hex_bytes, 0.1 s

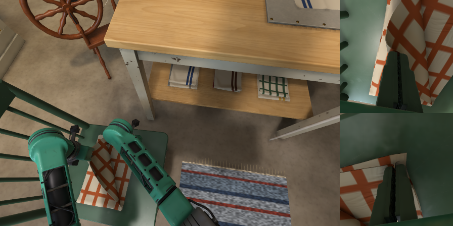R -178 772 134, 0 100 0, 99 0 -14, 3. L -335 680 73, 0 100 0, 99 0 -15, 2. Base. Camera 1224, 0 93 36, 100 0 0

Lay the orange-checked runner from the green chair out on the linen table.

7FF8007CC800800800F178008007C8800800800FFF800800800
